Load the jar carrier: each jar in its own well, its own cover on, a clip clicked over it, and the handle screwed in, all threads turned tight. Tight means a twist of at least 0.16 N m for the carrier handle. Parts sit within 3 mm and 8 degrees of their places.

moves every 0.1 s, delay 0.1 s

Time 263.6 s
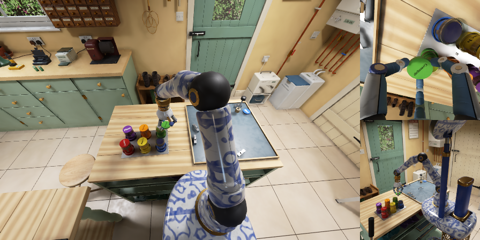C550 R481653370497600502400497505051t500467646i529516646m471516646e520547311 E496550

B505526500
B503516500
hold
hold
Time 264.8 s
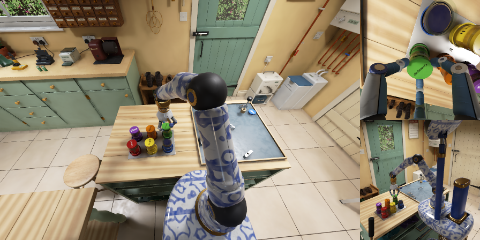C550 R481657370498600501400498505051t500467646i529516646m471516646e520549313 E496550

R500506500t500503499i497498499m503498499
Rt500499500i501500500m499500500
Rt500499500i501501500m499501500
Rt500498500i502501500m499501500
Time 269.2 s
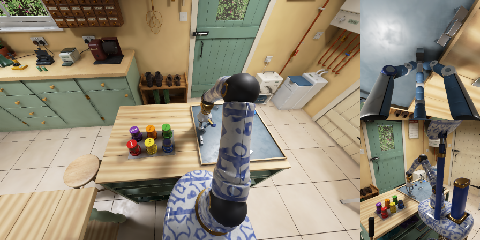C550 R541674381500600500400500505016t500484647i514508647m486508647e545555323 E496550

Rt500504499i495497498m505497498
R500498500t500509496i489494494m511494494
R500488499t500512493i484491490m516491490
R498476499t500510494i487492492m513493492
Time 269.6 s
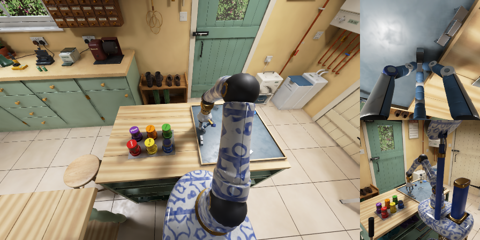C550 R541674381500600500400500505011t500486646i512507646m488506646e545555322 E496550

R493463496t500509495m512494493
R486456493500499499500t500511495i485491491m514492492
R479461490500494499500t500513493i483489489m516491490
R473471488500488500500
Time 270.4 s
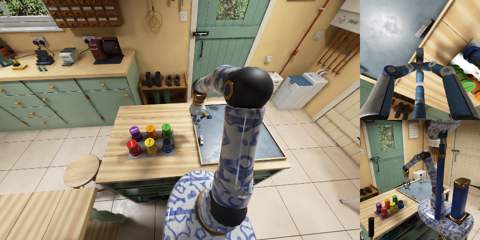C550 R525650374501600500402501483009t500487645i511506645m489506645e540542307 E496550

R455495479500481501500
R455495479500481500500
R455495479499481500500
R455494478499481500500
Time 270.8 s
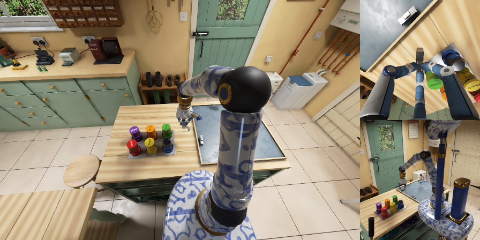C550 R507647365501600501410501456009t500487645i511506645m489506645e535540302 E496550

R455494478500481501500
R454495478500481501500
R455495479500481500500
R456496480500481500500
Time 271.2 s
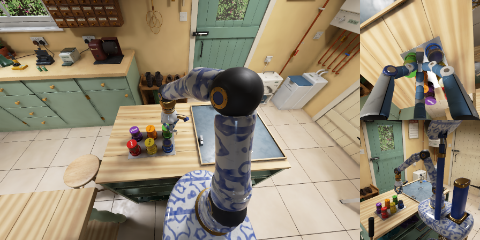C550 R487645356500600501426501433009t500487645i511506645m489506645e529539300 E496550

R459496481500481501500
R463497482499481501500
R468500484499483501500i483488488
R472503487500486500500
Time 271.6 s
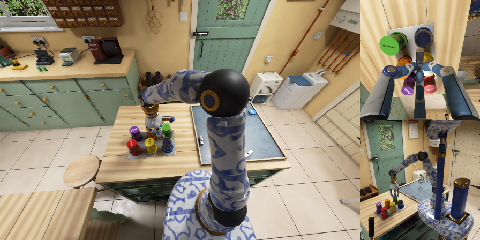C550 R470643347500600501448501414009t500487645i511506645m489506645e524540301 E496550

R477507489500492500500
R483510492
R491507496500500501500
R497502498
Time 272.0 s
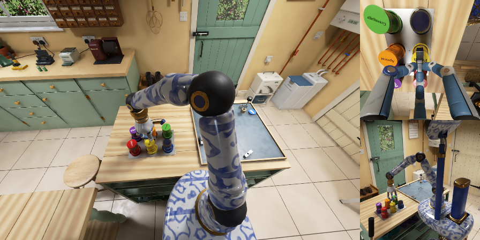C550 R460646342500600500460500408009t500486645i511506645m489506645e519543304 E496550

hold
hold
R498503501500500498500
R497507501500501496500
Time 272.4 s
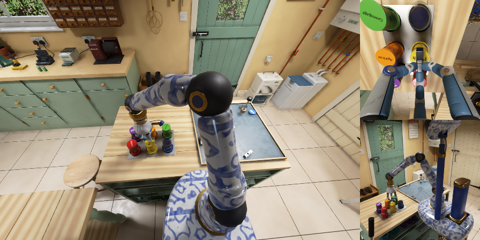C550 R459647342500600500460500408009t500486645i511506645m489506645e519543304 E496550

R497511501
R499513501
R500513500
R500513499
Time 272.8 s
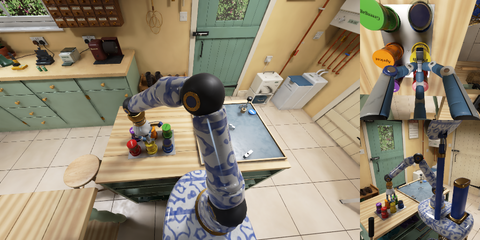C550 R458651342503600500459502409009t500486645i511506645m489506645e516546306 E496550

R500511500
R500509500
R500509500
R500510500
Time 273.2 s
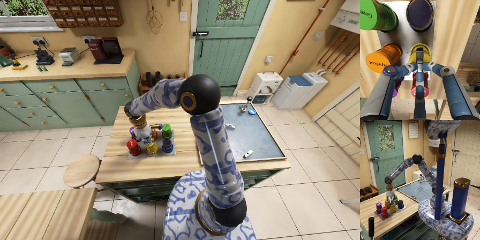C550 R458656342503600500459502409009t500487645i511506645m490506645e514547308 E496550

R501513500
R501514501i483491489m516491490
R501510501
R501505501
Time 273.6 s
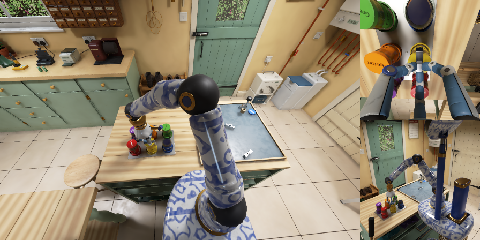C550 R457657343503600501459502409009t500486645i511505644m490505643e514548309 E496550

R501501501
R501498501
R501494501
R501491500e500496494
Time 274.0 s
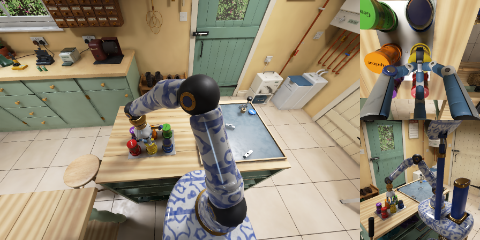C550 R458656342503600500459502409009t500486645i511506644m490505644e514547308 E496550

hold
hold
hold
R500498500
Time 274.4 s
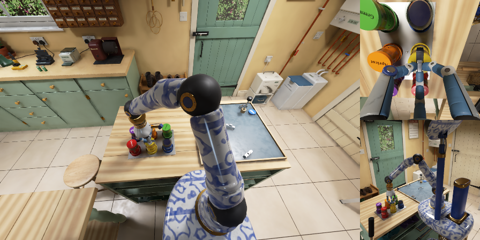C550 R458654342503600500459502409009t500486645i511506644m490505644e514546307 E496550

R500500500
R500504500
R500506500t500508496i490493494m510495494
Rt500501499i498499499m502499499
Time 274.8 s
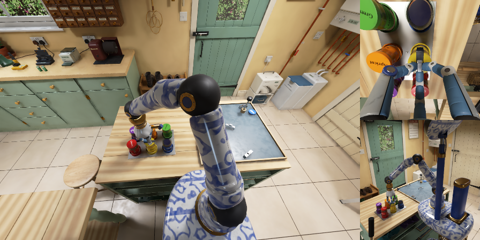C550 R458655342503600500459502409009t500486645i511506644m490505644e514547307 E496550

R501499500t500499500i501500500m499500500
R501498500t500499500i501501500m499501500
R500498500t500499500i501501500m499501500
Rt500498500i501501500m498501500
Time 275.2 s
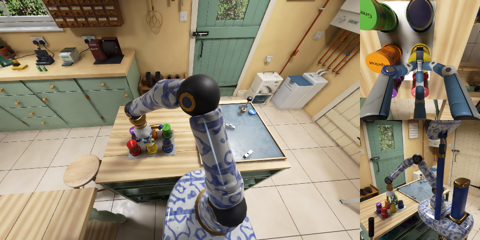C550 R458655342503600500459502409013t500484646i513507645m489506645e514547307 E496550

Rt500494500i505503500m494504500
Ri506503501m493504501
Rt500495501i505503501m494504502
Ri503502501
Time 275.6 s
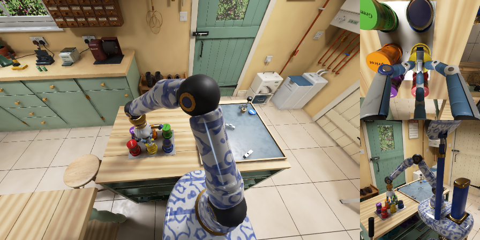C550 R458655342503600500459502409025t500479646i518510646m483509645e514547307 E496550

Ri502501501m498502501
hold
hold
Rm499500500
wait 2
R502490501t500498500i502501500m498501500
R505482502
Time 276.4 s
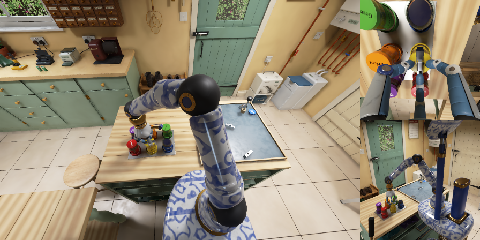C550 R458655342503600500459502409030t500477647i520511647m480512646e514547307 E496550

R517482505m499501500
R530488509500502500500
R543494514500505500500
R550498516500507500500
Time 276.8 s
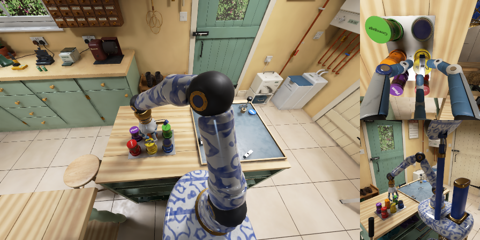C550 R467648345503600501457502410034t500475647i522512647m478513647e520543304 E496550

R553502517499508500500
R553504517499507500500
R553505517500507500500
R553506517500506500500
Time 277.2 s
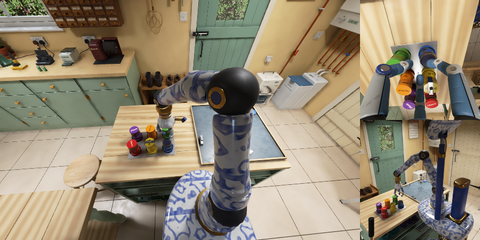C550 R489650352502600500448501415034t500475647i522512647m478513647e529540301 E496550

R553506517500506499500
R553506518500506499500
R553505517500507500500
R553505517500507500500
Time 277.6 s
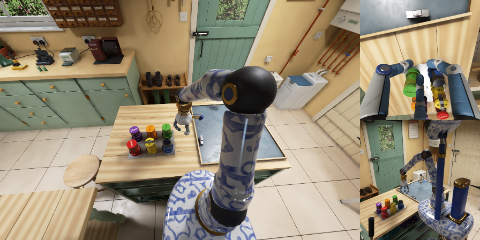C550 R512652360502600499440500420034t500475647i522512647m478513647e537539302 E496550

R552506517500506500500
R553506517501506499500
R553506517501506499500
R552505517500506500500
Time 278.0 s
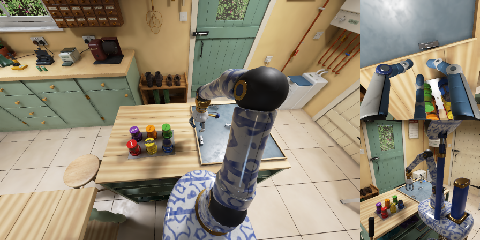C550 R534655367501600500433501426034t500475647i522512647m478513647e545541304 E496550

R552506517500506500500
R553506517501507500500
R553506516501507500500
R553506516500506499500
